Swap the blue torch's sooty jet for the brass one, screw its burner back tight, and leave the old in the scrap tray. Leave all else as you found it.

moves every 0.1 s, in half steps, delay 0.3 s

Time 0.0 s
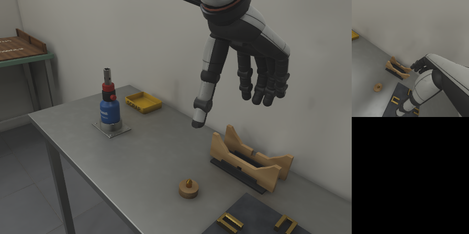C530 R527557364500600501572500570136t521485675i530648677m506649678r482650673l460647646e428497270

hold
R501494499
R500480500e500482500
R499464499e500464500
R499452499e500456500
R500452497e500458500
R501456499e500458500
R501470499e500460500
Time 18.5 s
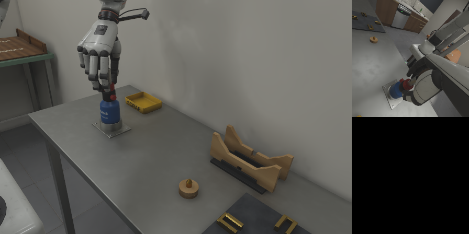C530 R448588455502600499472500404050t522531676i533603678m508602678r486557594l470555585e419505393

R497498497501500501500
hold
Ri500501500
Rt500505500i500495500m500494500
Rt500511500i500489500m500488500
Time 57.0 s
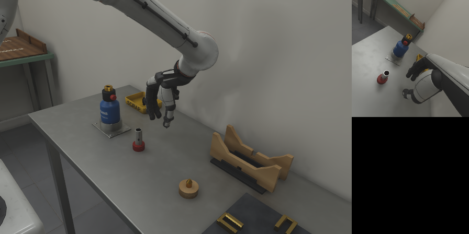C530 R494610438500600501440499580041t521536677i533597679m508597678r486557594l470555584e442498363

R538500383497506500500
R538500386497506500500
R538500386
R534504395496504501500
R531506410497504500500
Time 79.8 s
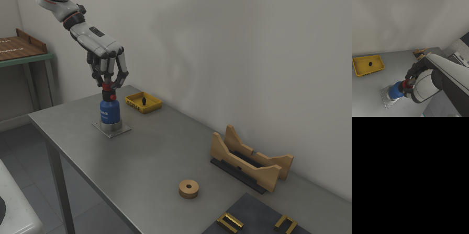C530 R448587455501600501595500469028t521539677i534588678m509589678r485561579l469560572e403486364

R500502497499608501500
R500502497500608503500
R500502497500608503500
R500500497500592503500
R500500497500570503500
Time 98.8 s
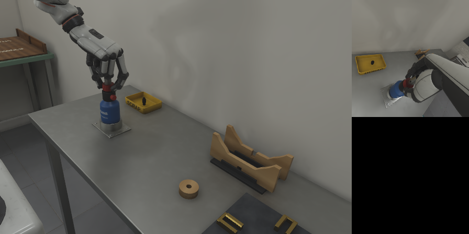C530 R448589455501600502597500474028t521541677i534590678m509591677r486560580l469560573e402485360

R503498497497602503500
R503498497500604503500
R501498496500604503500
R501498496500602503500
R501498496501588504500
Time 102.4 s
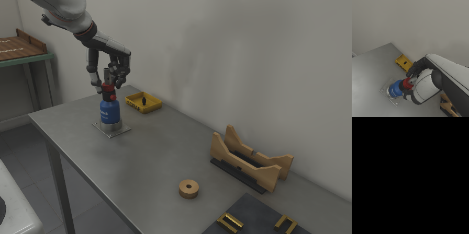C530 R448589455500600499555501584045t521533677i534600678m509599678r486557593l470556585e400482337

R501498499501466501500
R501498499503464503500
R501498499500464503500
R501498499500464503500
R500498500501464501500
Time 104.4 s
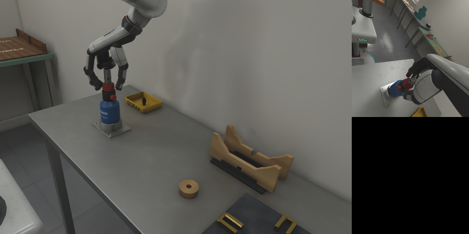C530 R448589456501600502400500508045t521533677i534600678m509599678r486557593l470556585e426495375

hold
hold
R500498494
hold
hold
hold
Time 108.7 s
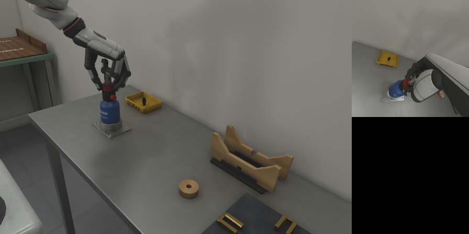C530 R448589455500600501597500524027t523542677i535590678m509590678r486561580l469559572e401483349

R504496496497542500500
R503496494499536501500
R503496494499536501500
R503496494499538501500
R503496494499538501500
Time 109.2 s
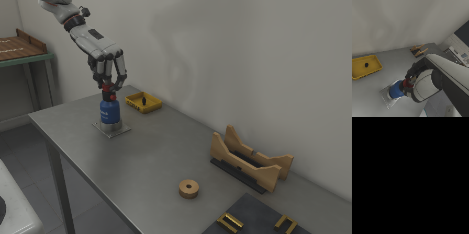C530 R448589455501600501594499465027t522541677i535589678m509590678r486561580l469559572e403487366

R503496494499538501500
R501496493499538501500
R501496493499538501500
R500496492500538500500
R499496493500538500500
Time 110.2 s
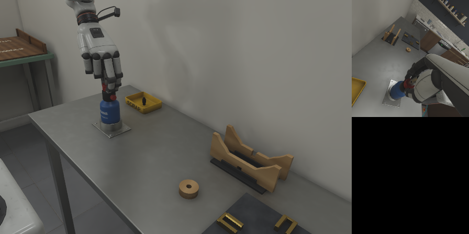C530 R448589456502600501551500414027t516541676i535587678m509592679r486561580l469559572e408496384

R496496493500514503500t512541485m499479491
R496496493500514503500
R500498497500498500500
Rt513541485
hold
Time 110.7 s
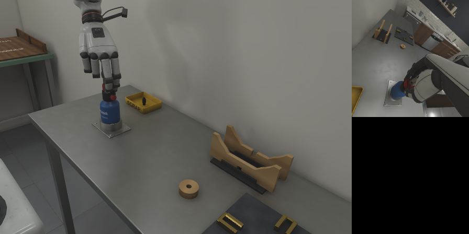C530 R449589456501600501538500408027t516541676i534586677m510592679r486561580l469559572e410498386

hold
Rt512541484m498478490
Rt510534489i497488496m498482493
Rt504513497i499495499m500493498
R500498497500498500500t499500500i500501500m501500500
Rt499499500m501501500
R500496497501498501500t500499500i500502500m500502500
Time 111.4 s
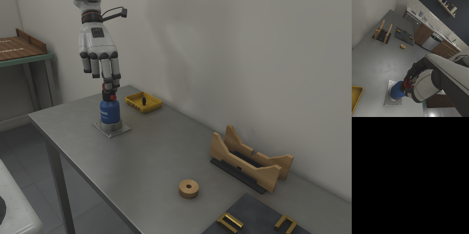C530 R449589456502600500539500408027t519541676i534587677m509591679r486561580l469559572e410498386

R500486497501496501500t500499500i500502500m500502500
R500470497500494500500t501496499i500505500m500504499r500499501l500499501
R499446496500484500500t502491499i500511500m500508499r500497504l500499504
R500426497500472500500t503487499i500516500m499512499r500498504l500498504
R499426496499470501500t502486500i500517500m499514499r500498509l501498508
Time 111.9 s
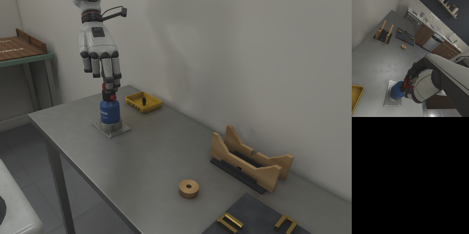C530 R449588456501600501542500409033t518538677i534590678m510595679r486561580l469559572e410498385

R499436493499472501500m500510500l501499505
R490452473500472500500m500505500r500500505l501500504
R479462450500470500500t501499500r500500503l501500502
R468466428500466500500r500500503l500500502
R462468414499460501500l500500502
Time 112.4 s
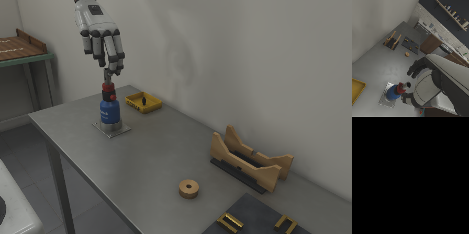C530 R449572455500600500561500420068t521521676i534611678m509611678r486558589l469556580e407492377

R462472408499458501500r500499502l501500502
R462476411499460499500
R469482426499468499500l501499501
R480488452497478500500
R490494473499488501500
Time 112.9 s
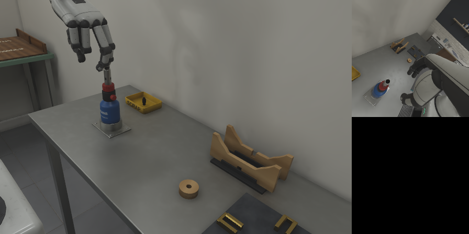C530 R440563437499600501584501446071t522520676i534612678m509612678r486557593l469556584e400483348

hold
hold
hold
hold
hold
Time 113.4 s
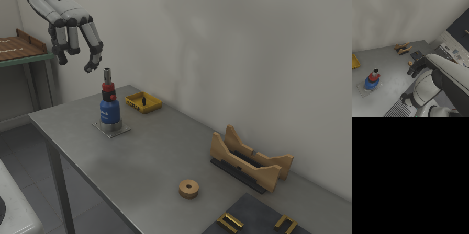C530 R435560425500600501593501463071t522520676i534612678m509612678r486557594l470555585e399482330

hold
R501500501
hold
hold
hold
hold
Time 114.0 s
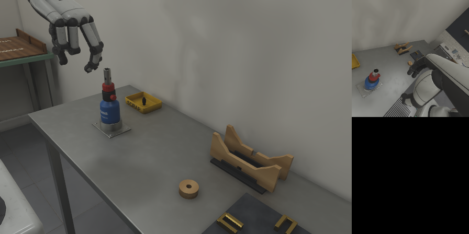C530 R435561426500600501593500462071t522520676i534612678m509612678r486557594l470555585e399482331

hold
hold
hold
hold
hold
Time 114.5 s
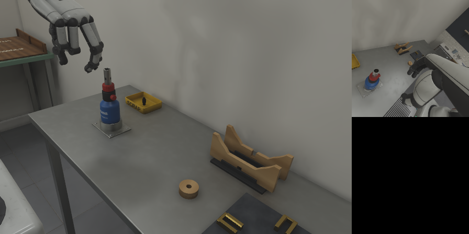C530 R435561426500600501593500462071t522520676i534612678m509612678r486557594l470555585e399482331

hold
hold
hold
hold
hold
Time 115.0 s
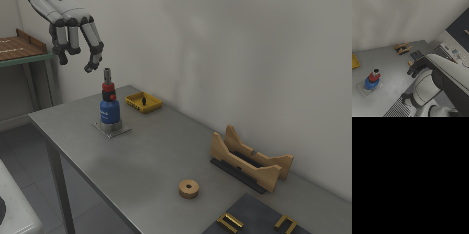C530 R435561426500600501593500462071t522520676i534612678m509612678r486557594l470555585e399482331

done
